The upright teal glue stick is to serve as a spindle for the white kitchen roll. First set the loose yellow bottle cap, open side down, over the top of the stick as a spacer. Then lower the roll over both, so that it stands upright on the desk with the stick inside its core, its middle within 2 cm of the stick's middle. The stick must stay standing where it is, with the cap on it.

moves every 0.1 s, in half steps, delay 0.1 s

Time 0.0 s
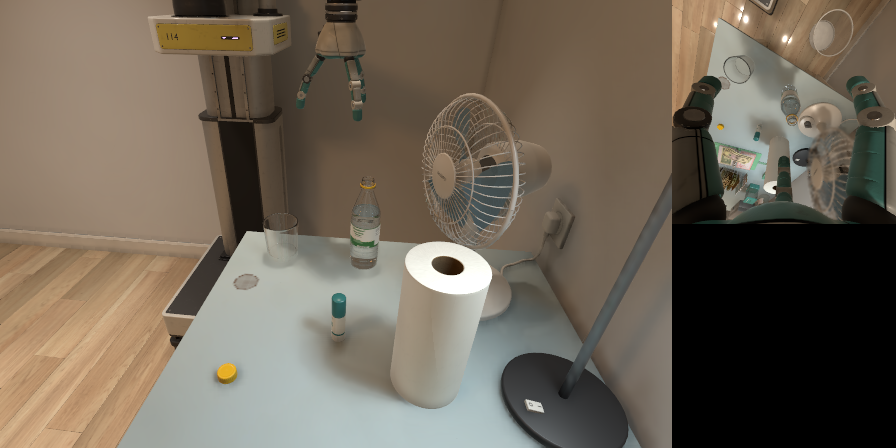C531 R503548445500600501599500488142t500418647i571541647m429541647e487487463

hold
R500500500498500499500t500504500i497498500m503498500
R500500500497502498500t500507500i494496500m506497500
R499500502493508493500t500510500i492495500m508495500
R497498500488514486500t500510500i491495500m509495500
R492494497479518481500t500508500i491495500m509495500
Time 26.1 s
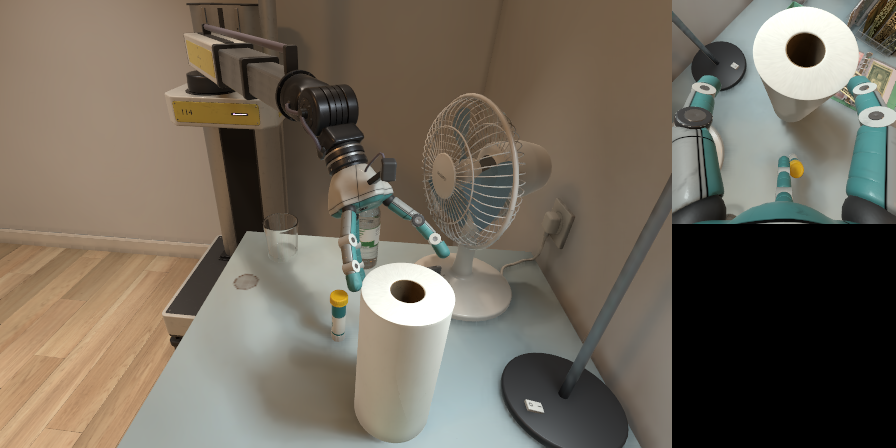C531 R518584350532576443406533491142t500418647i571541646m429541647e487537405

R509516460511502505500
R510510472507502505500
R508506486505500503500
R505502493
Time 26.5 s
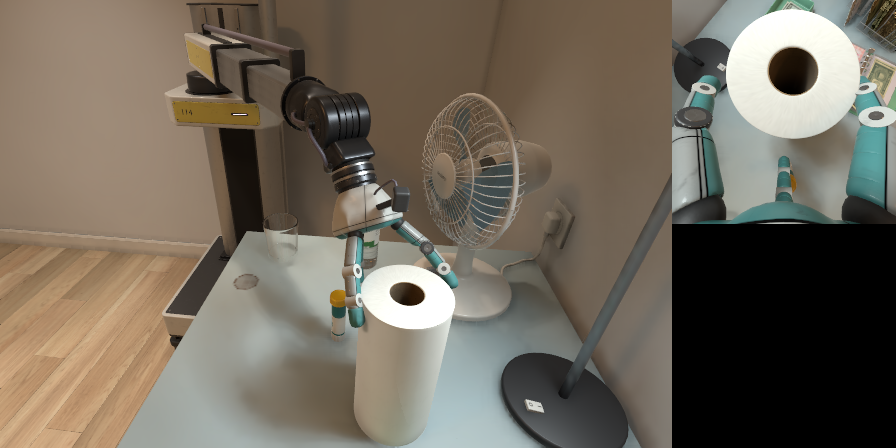C531 R520587343528580448405530494142t500418647i571541646m429541647e491537396

hold
R500500500
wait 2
R500500497
R496500495
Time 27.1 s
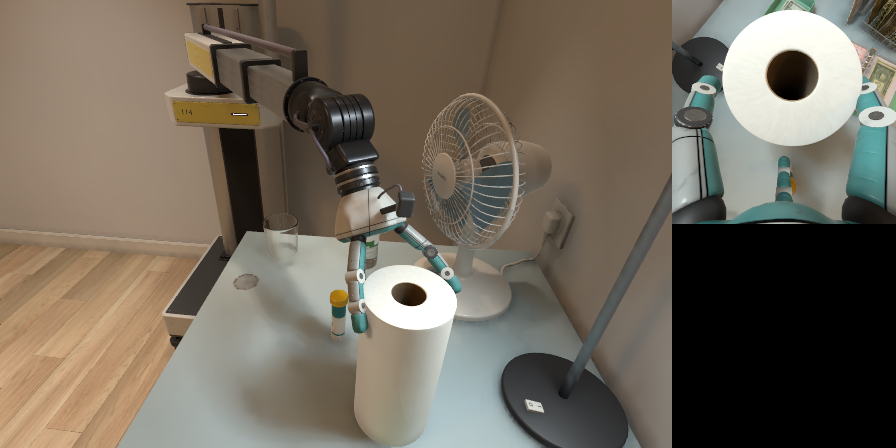C531 R520587343528581448405529494142t500418647i571541646m429541647e491537396

R497500490500502500500i499499501
R496500488
hold
R499500494i501500500
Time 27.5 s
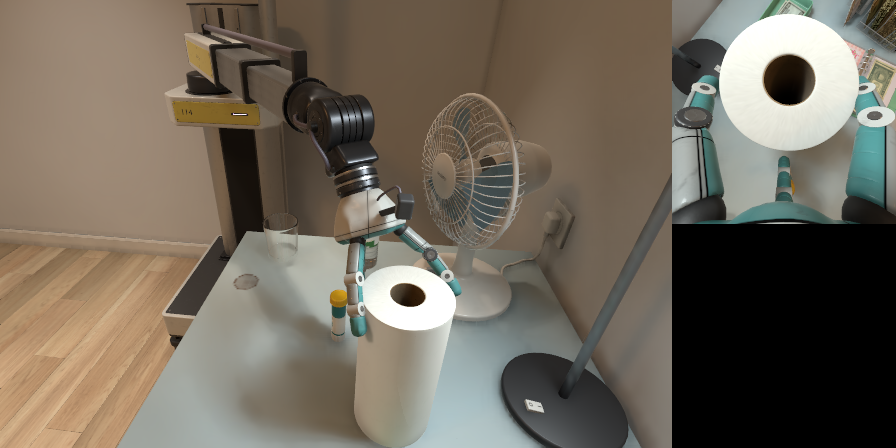C531 R519587341528581448405529495142t500418647i571541647m429541647e491537394

Ri501500500
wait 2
Rt500502500i498499500m501499500
Rt500506500i495498500m504497500
Rt500508500i493496500m507496500
Rt500510500i492496500m508495500
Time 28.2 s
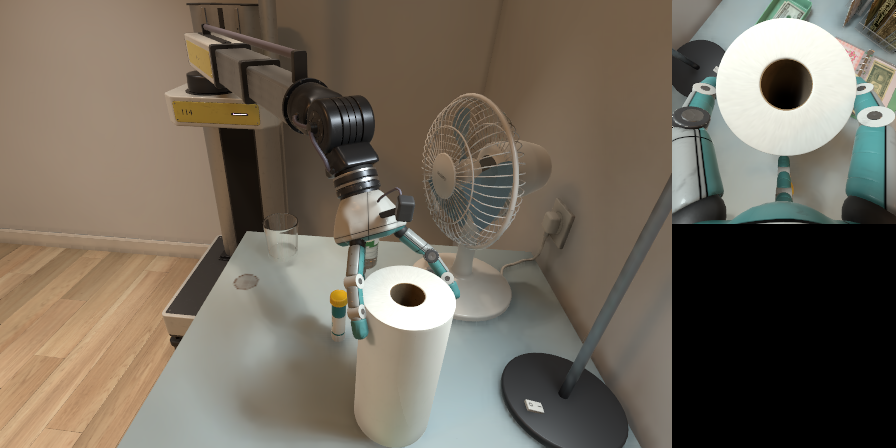C531 R519587340528581448405529495136t500424647i566538647m434538647e491537394

Rt500509499i491495499m509495499
Rt500507500i502502500m509495500
Rt500495500i504502500m509495500
Rt500493500m509495500
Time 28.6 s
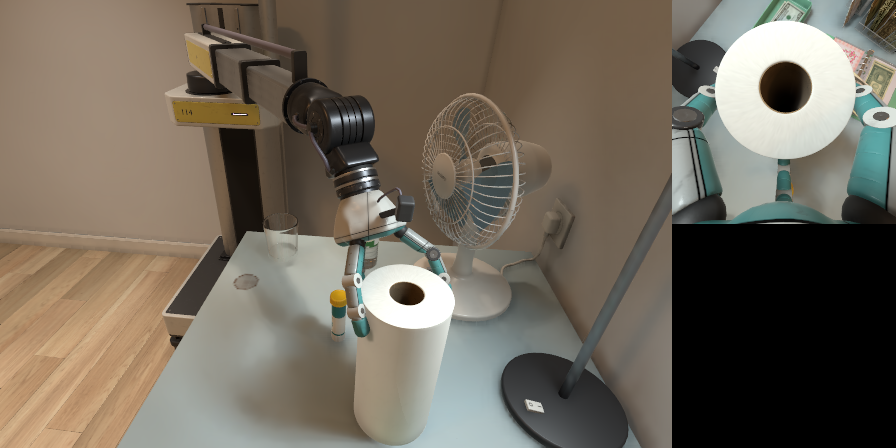C531 R519587340528581448405529495123t500430647i565539647m445532647e491537394

Rt500499500i498498500m501500500
Rt500508501i491494502m503498501
Rt500504500i500499500m501499500
Ri502501500m503498500
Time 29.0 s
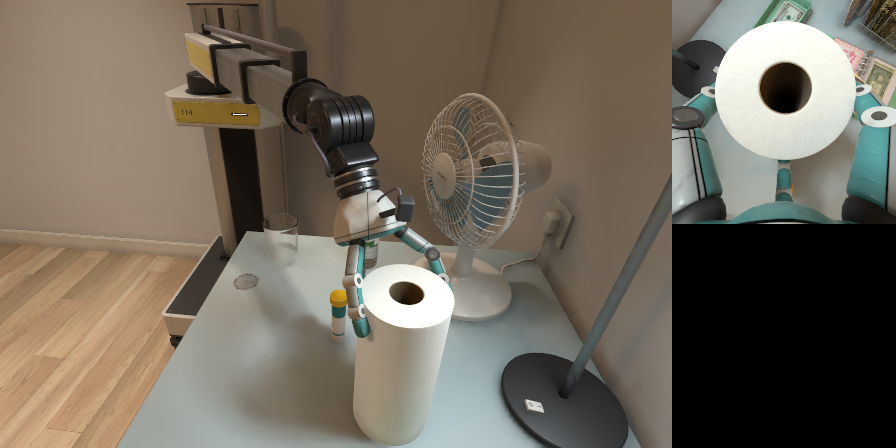C531 R519587340528581448405529495118t500430647i563537647m449529647e491537394

Rm503499500
Rt500502500i498499500m501500499
Rt500506501i493496502m505497500
Rt500507501i491495502m506496500
Rt500508501i491494502m507496500
Rt500508500i491494501
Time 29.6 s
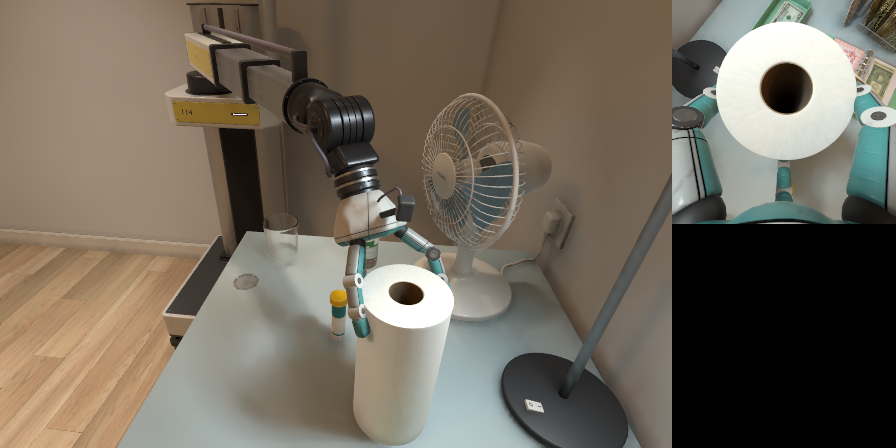C531 R519587340528581448405529495112t500432647i563537647m456525647e491537394

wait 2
Rt500506501i493493502m502499500
hold
R498496499
R498486499e499486502
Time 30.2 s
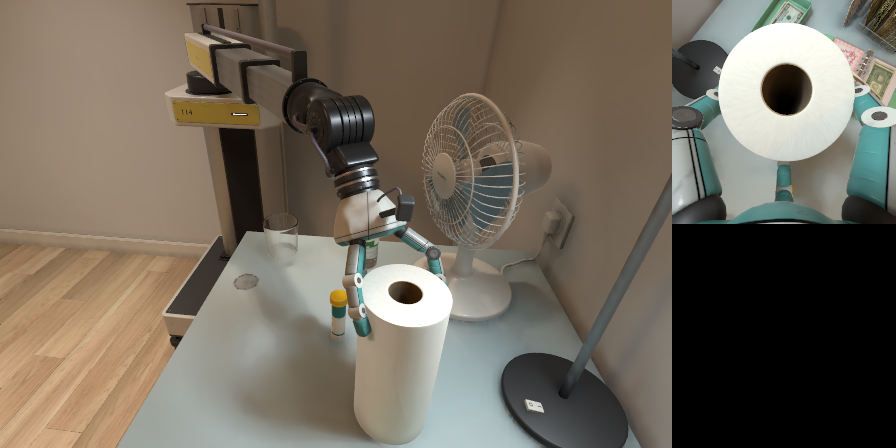C531 R519587340528581448405529495107t500434647i561536647m458524647e491537394

R500470500e499472502
R500454500e500458503
R499440502e497452508
R499436502e496452509
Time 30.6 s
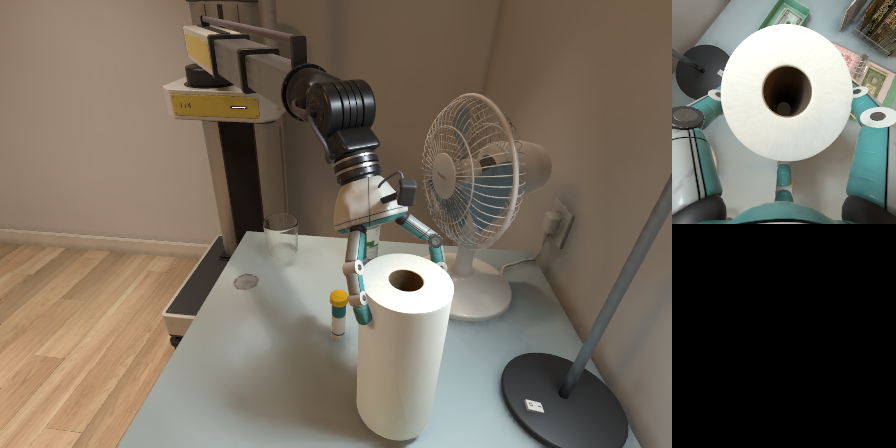C531 R519579340528581448405530495105t500435647i560536647m459524647e491530394

R499438502e497452508
R500440500e499452504
R500442500e499452502
R500442500i496493501e499452502
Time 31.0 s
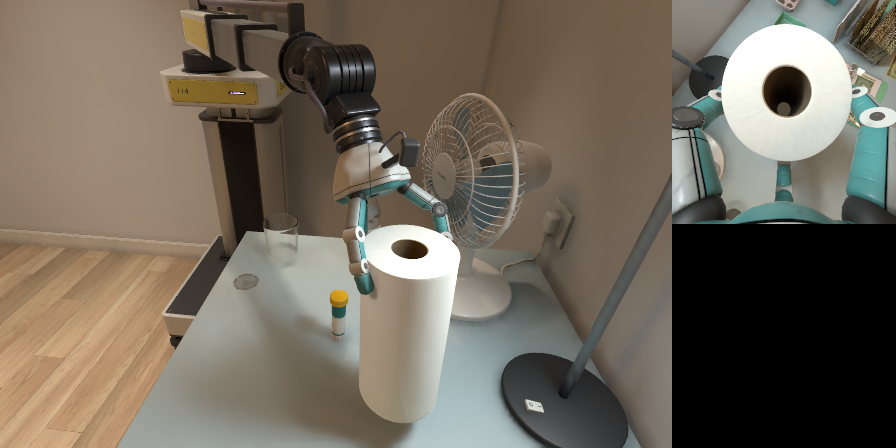C531 R519569340528580447405530495105t500435647i559536648m459524647e490520395

R500442500503500502500e499452502
R500446500e500452500
R500454500e502452497
R500468500e503464495
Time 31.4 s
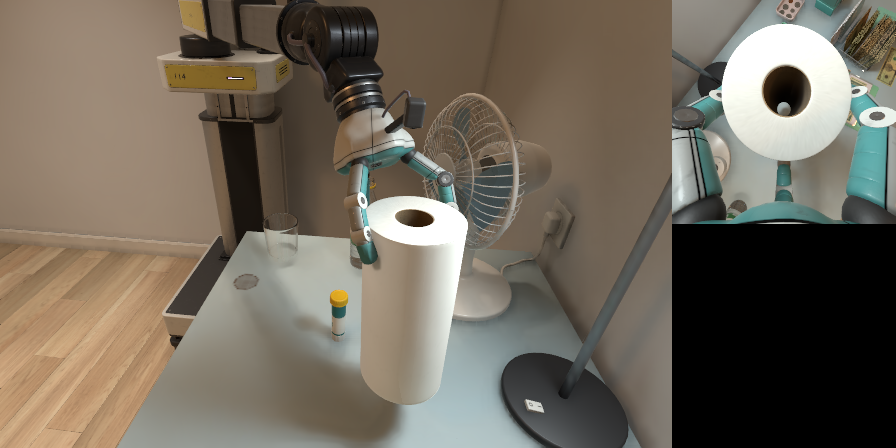C531 R519559340528580447405530495105t500435647i559535648m459524647e491510394

hold
hold
hold
hold
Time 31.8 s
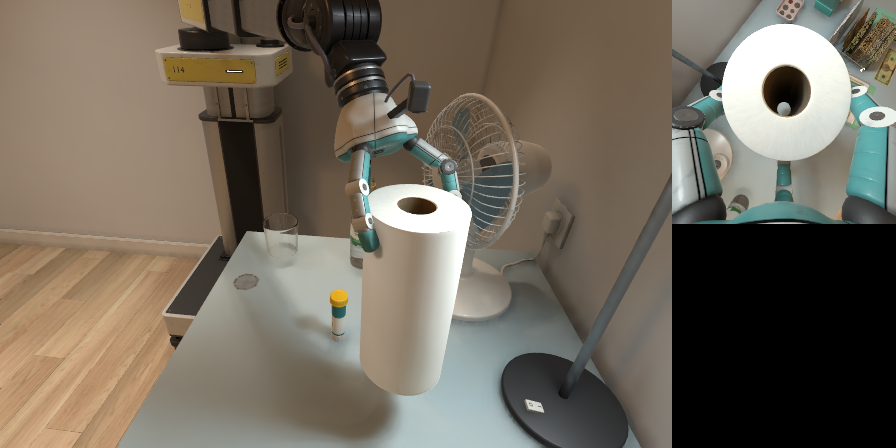C531 R519557340528581448405529495104t500435647i559535648m459524647e491508394

hold
R498498503
R497498505i497494501m500500499
R492500514
R487500525i498495500m499500500
R478500541
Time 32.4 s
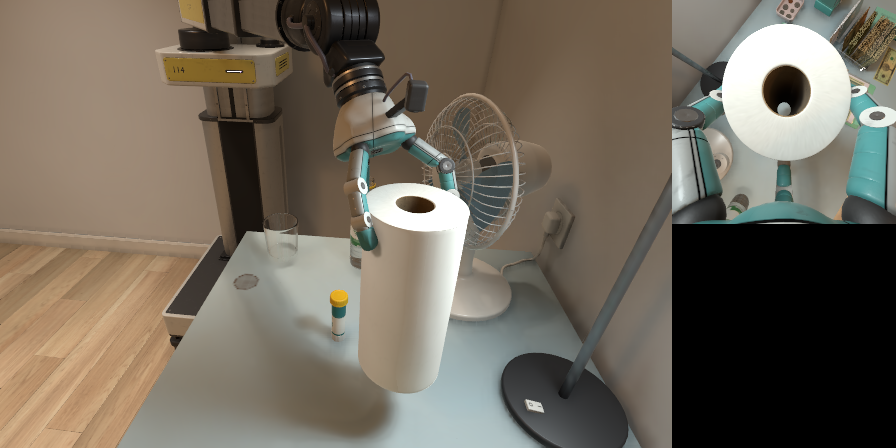C531 R518558342527581448404529495104t500435647i560535648m459524646e490508396

R469500554500500500500
R464502565502500501500
R461502570
R462502571500500503500
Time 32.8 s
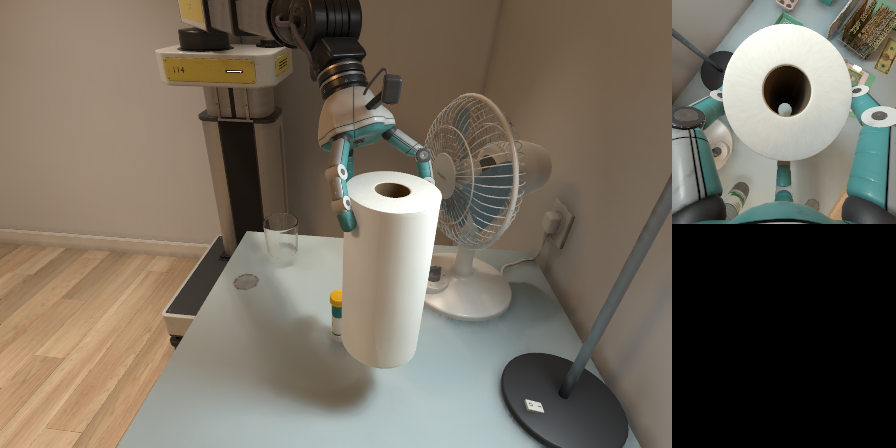C531 R512558353527581449404529495105t500436647i560535647m458524647e483508408

R462500571
R466500566
R467500560502500501500
R473502549
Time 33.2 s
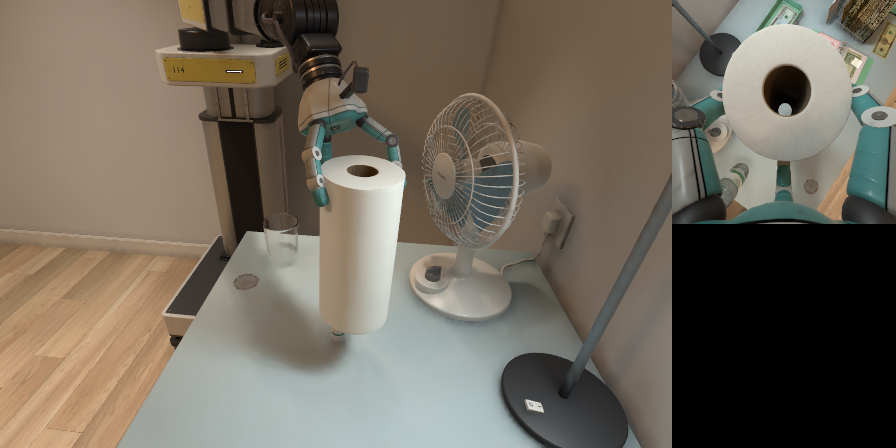C531 R505558367526582449404528495105t500436647i560535647m458524647e477508421

R478502538
R483502527
R489500519
R495500511
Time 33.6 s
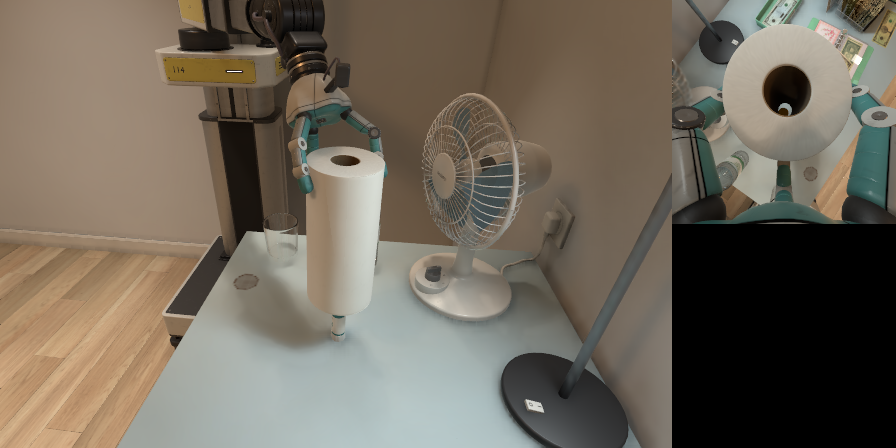C531 R501558374526582449404527495105t500436647i560535647m458524647e473508427

R498500506
R499500502
hold
hold
hold
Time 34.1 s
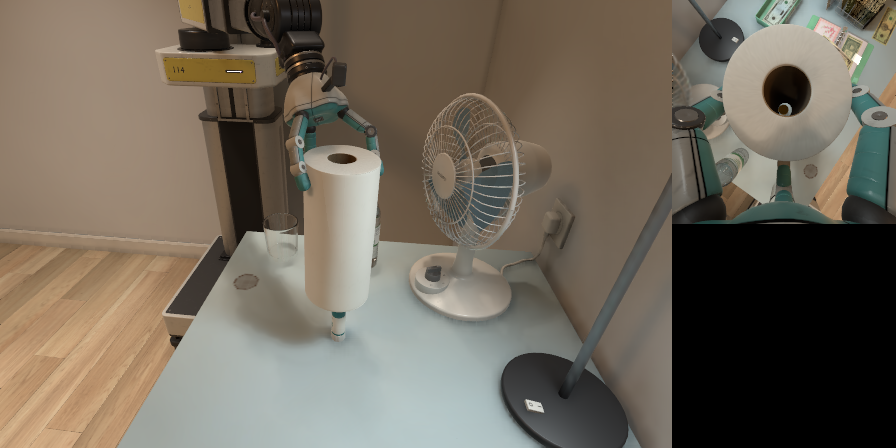C531 R500558375526582450404527495105t500436647i560535647m458524647e473508428

R502500501
R503500502
R506500502
hold
hold
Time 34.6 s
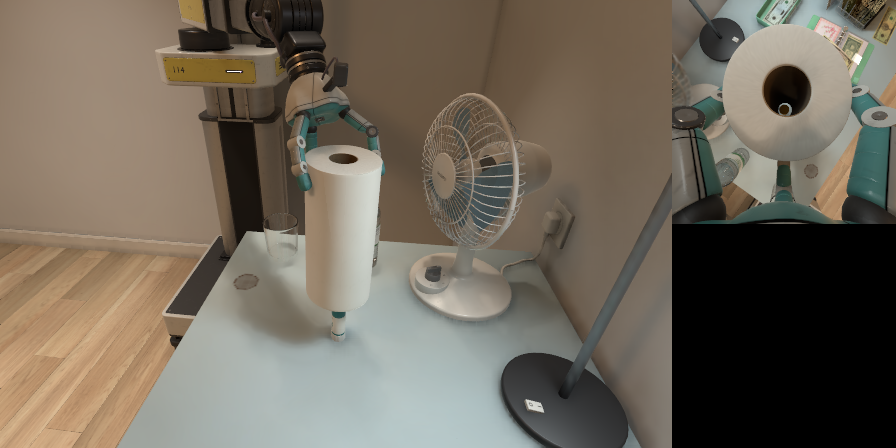C531 R501558375526582450404527496105t500436647i560535647m458524647e474508428

hold
hold
hold
Rt500502500i496495501
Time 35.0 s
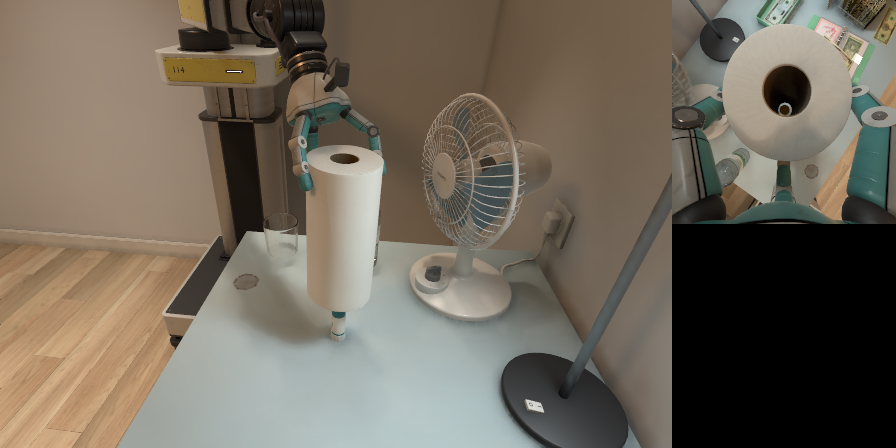C531 R501558375526582450404527496105t500436647i560535647m458524647e474508428

hold
hold
hold
hold
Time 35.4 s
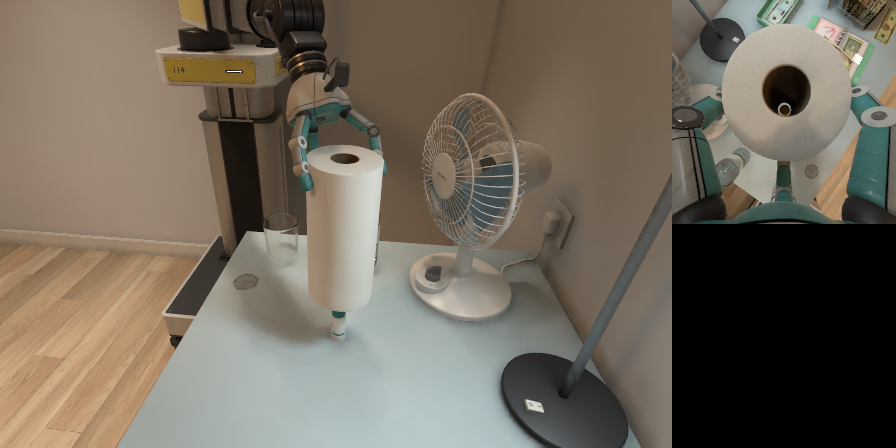C531 R501558375526582450404527496105t500435647i560535647m458524647e474508428

R500502500
R500506500
R500508500
R500508500
R499508502
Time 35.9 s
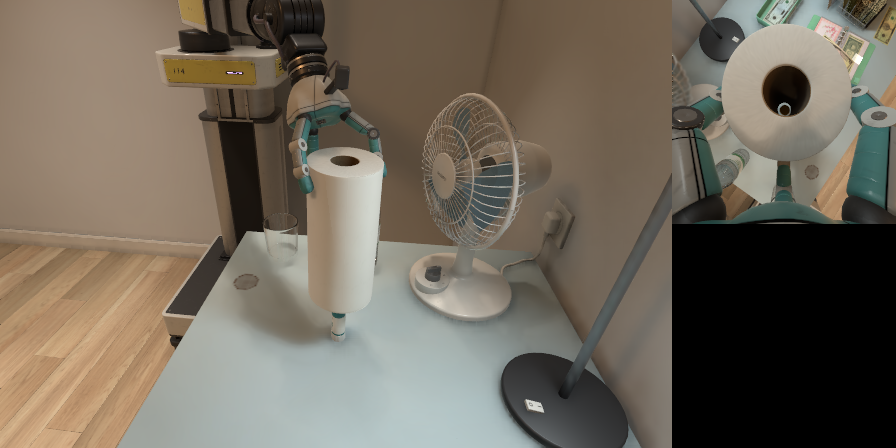C531 R501560375526582449404527495105t500435647i560535647m458524647e474509428

R499508502
R500508500
R500508500
R500508500
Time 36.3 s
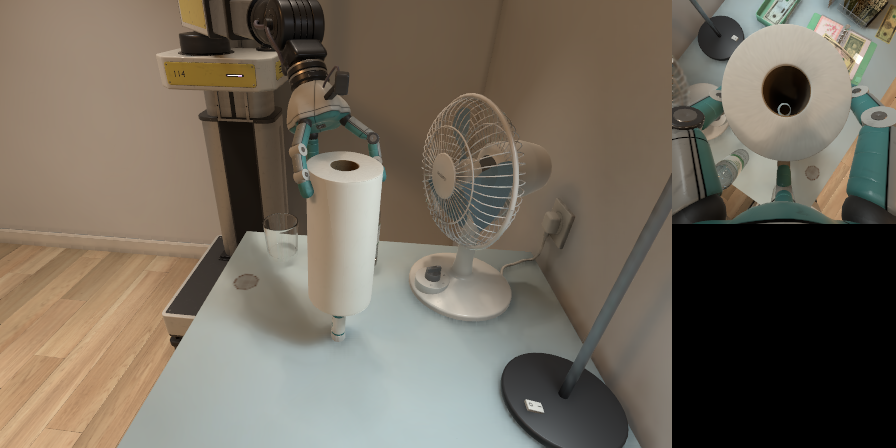C531 R501561375526582449404527495105t500435647i560535647m458524647e474511428

R499506502
R500504500
R500502500
hold
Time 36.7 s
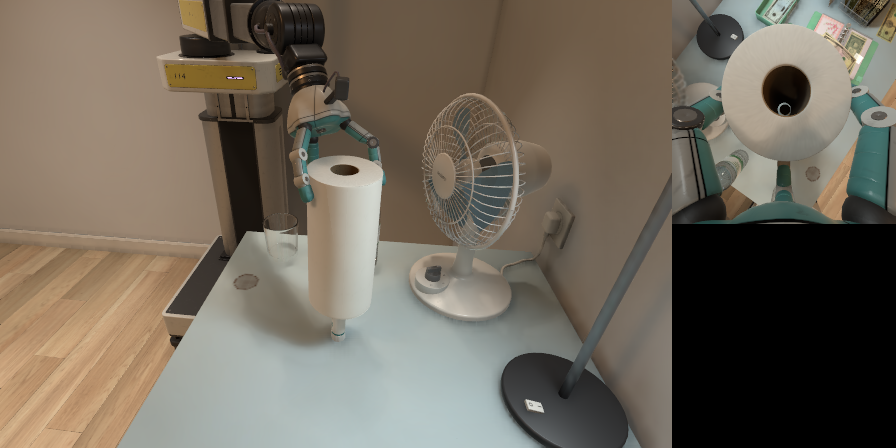C531 R501563375526582450404527496105t500435647i560535647m458524647e474512428

hold
hold
R499502502
R499510502e500512500
R500526500e500526500
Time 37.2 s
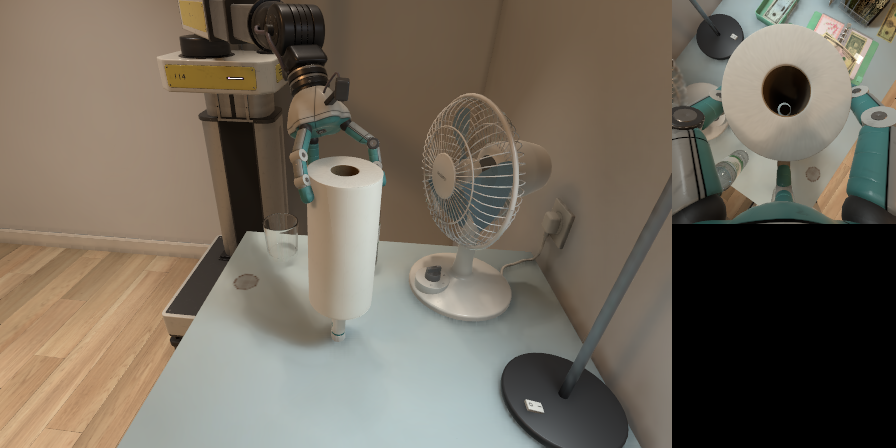C531 R501563375526582449404527495105t500435647i560535647m458524647e474513428

R500542500e501540498
R500556500e503548495
R499562502e503548492
R500558500e502548494
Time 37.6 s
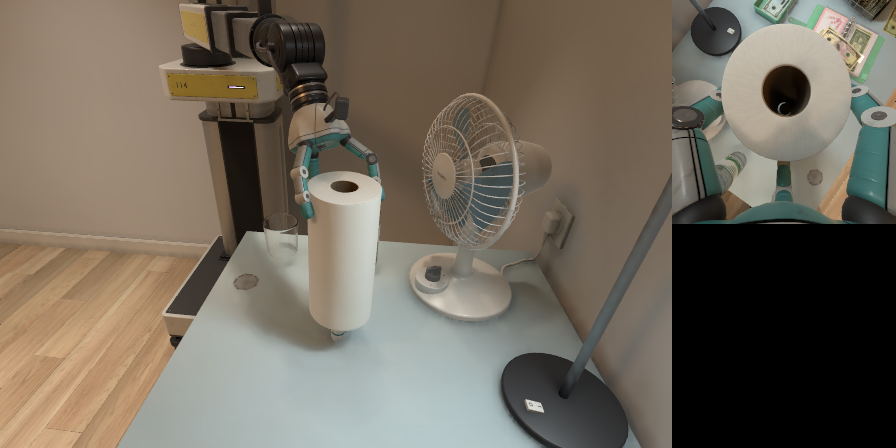C531 R501572375525583450404527496105t500435647i560535647m458524647e474522427

R500556500e501548498
R500556500e501548498
R500554500e500548500
R500544500e497548505
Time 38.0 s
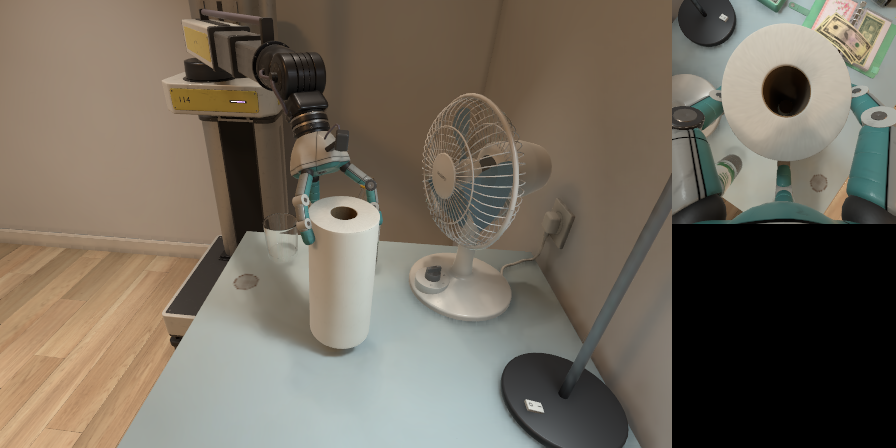C531 R501582375525583451404527496105t500435647i560535647m458524647e475532427

R499528502e495534507
Rt500504501i498495501
hold
hold
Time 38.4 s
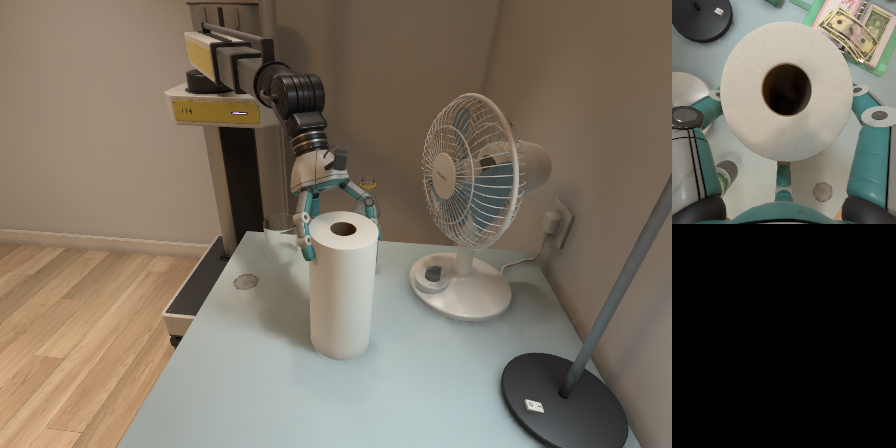C531 R501587376526582449404528495106t500435647i561534647m458524647e474536428

hold
R500502500t500502500i497497501
Rt500501500i499499500
Rt500499500i501500500
Rm499501500
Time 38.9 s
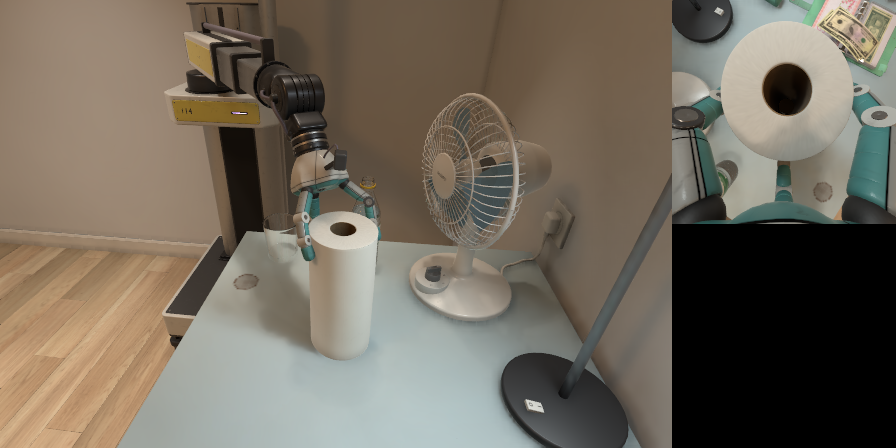C531 R501587376526582449404527495109t500434647i563536647m457524647e474536428

Rt500499500
Rt500499500i501500500m498501500
Rt500497500i502501500m497502500
Rt500494500i506504500m492504500
Rt500493500i509506500m487508500
Rt500491499i508505499m483510500
Rt500494500m481511500
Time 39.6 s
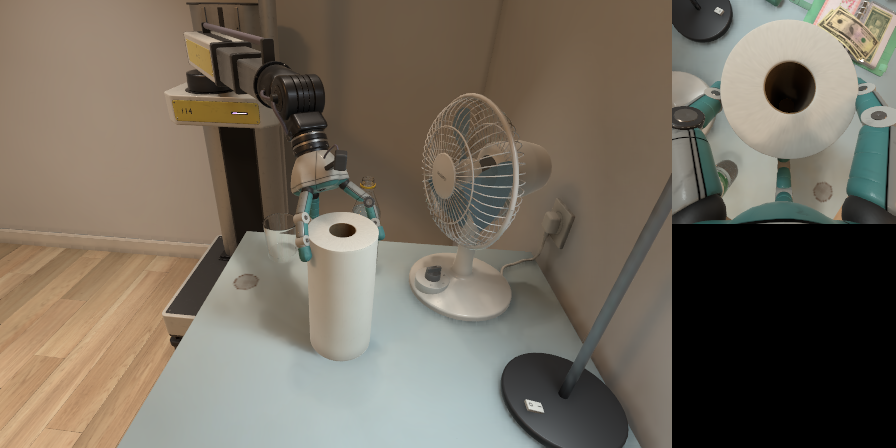C531 R501587376526582449404527495129t500426647i572542646m447530647e474536428

Rt500495500i500500501m485509499
Rt500496501i498499501
Rt500497500i497498501m497502500
Ri496498501
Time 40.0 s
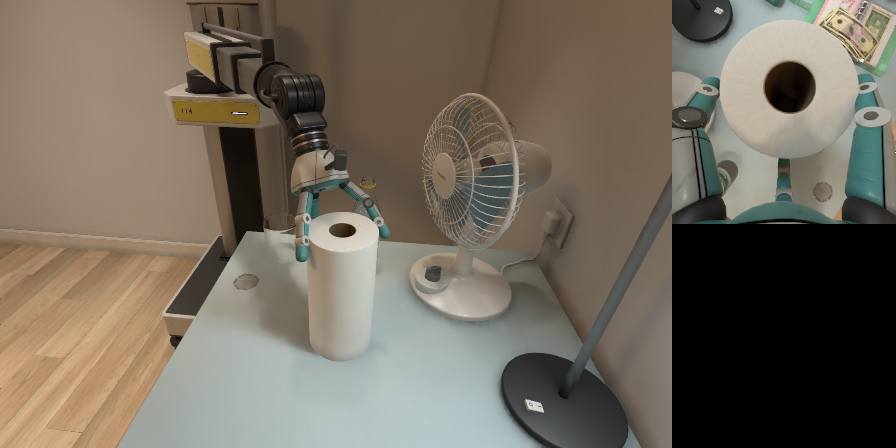C531 R501587376526582449404527495142t500419647i574542646m429541646e474536428

Ri497498500
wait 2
R500496500
R500486500e501486498
R500474500i501500500e501472498
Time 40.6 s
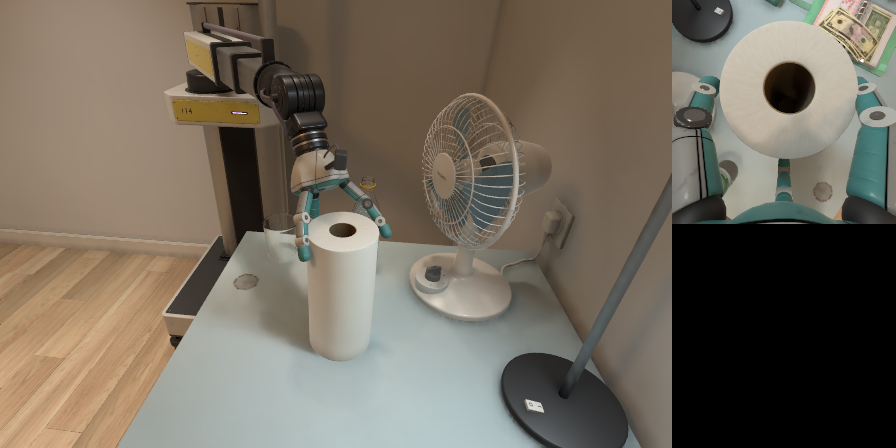C531 R501586375526582449404527495142t500418647i570540646m429541647e474536428

R500460500i501501500e500462500
R500448500e498454503
R500438500e495452507
R500438500e495452507
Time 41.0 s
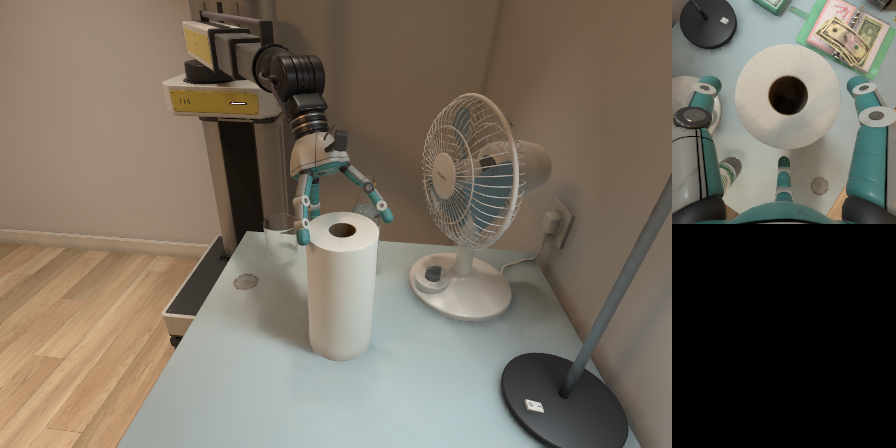C531 R502577375526582449404528495142t500418647i571541646m429541647e474527429

R500444500e499452502
R500444500e500452500
R500446500e500452500
R500444500e500452500
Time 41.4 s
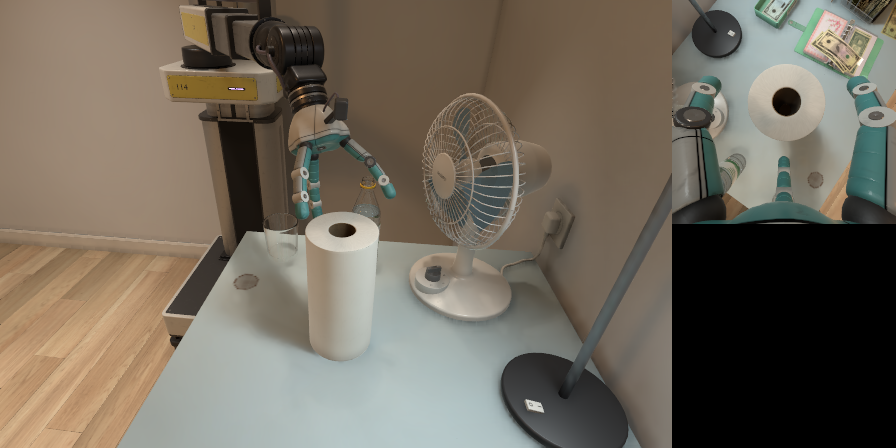C531 R502567375526581448404528495142t500418647i571541646m429541647e474517429

R500446500e500452500
R500444500e499452502
R500446500e498452499
R500446500e498452499
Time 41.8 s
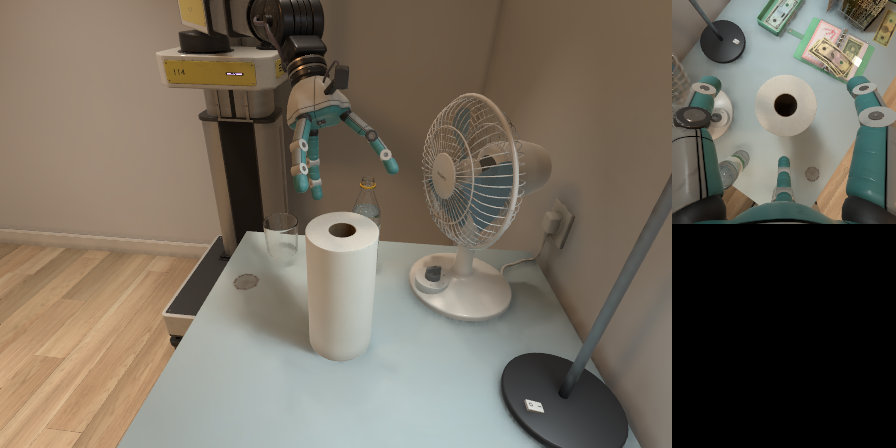C531 R502557375526581448404528495142t500418647i571541646m429541647e474507429

R498452499e501452496
R498462499e502458494
R500480500e501476496
Re501494498
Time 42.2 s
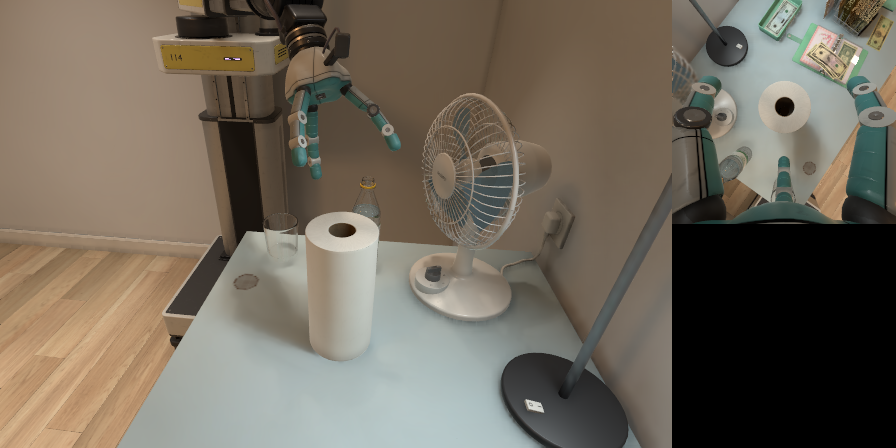C531 R501549375526582449404527495142t500418647i571541646m429541647e474499428

hold
hold
hold
hold
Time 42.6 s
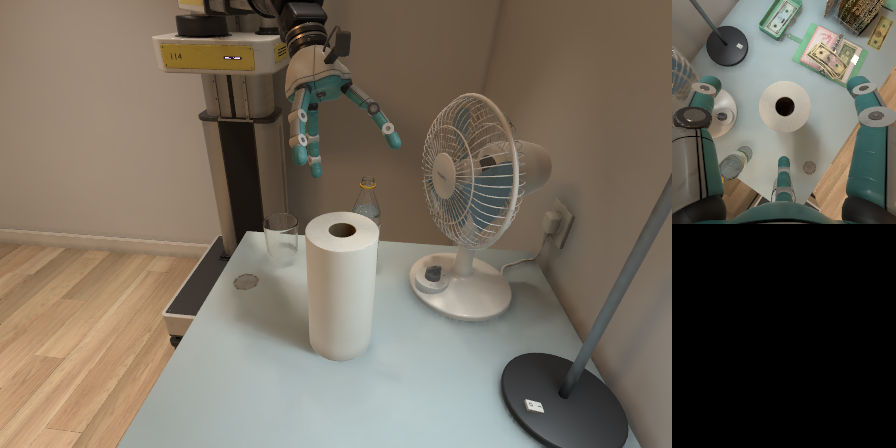C531 R502550375526582449404527495142t500418647i571541646m429541647e474499428

hold
hold
hold
hold
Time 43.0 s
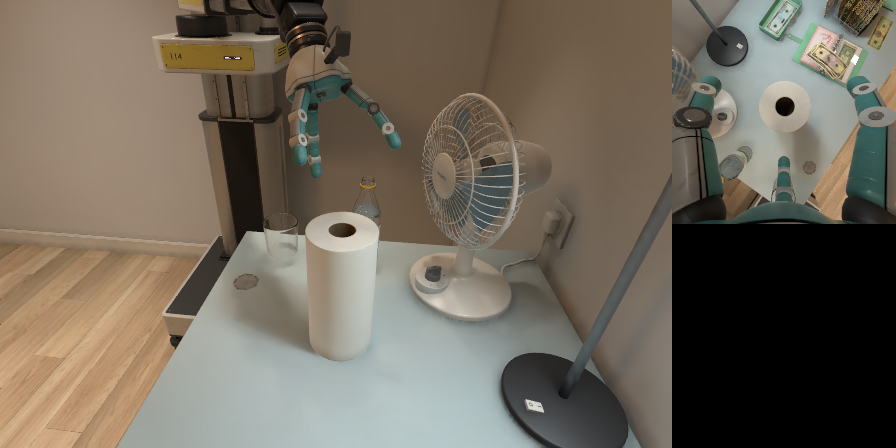C531 R502550375526582449404527495142t500418647i571541646m429541647e474499428

hold
hold
hold
hold
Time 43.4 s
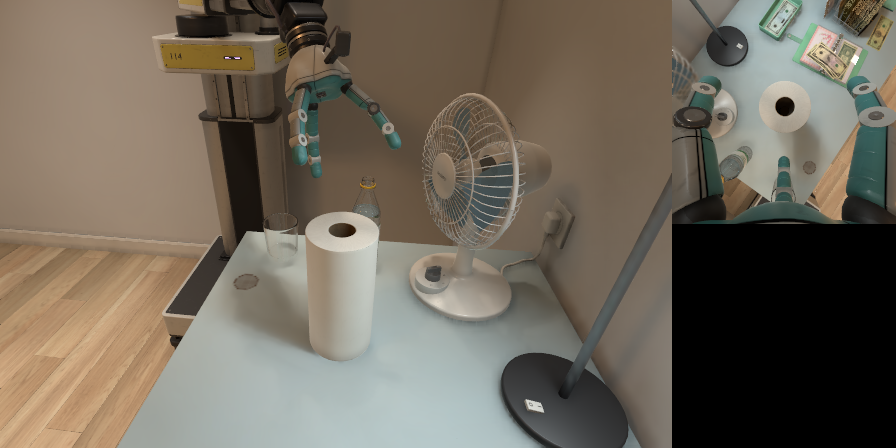C531 R502550375526582449404527495142t500418647i571541646m429541647e474499428

done
